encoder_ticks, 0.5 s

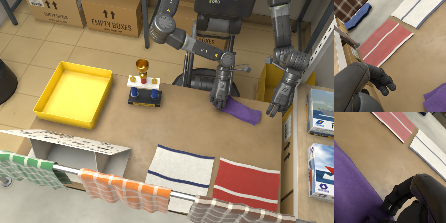R joints 86 9 -109 95 42 -75 102, 485 38 18, 2 -1 -100, 100 -3 2, 8, tips 15 35 124, 24 59 125, 6 58 125, -10 40 66, -22 39 59. L joints 40 17 -5 101 27 -99 -4, 547 242 127, 0 0 -100, -96 28 0, 44, tips 15 -17 125, 24 -76 125, 6 -76 125, -10 -40 66, -21 -39 59. Torso joints 295. Base. Camera 1293 -111 1173, -53 -7 -84, -14 99 1
3031,2154,805,3131,2527,1196,3208,8,15,35,124,24,59,125,6,58,125,-10,40,66,-22,39,59,2502,2242,1997,3193,2357,919,1999,44,15,-17,125,24,-76,125,6,-76,125,-10,-40,66,-21,-39,59,295,0,0,2048

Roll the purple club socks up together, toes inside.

3033,2164,807,3087,2535,1261,3134,9,16,35,124,24,59,125,6,59,125,-10,40,66,-21,39,59,2502,2242,1996,3192,2357,919,1999,45,14,-17,124,24,-76,125,6,-77,125,-10,-40,66,-22,-40,59,295,0,0,2048
